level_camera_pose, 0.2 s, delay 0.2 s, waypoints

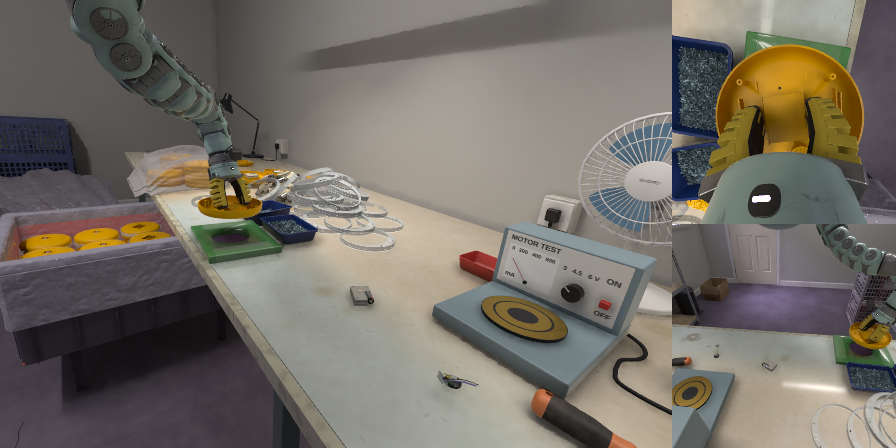R -249 225 817, 31 91 -27, -64 -1 -77, 45. Camera 335, 2 31 95, 100 -8 0
R438556454531591473436499423045

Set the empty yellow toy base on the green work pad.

R438566454531591473436499423042
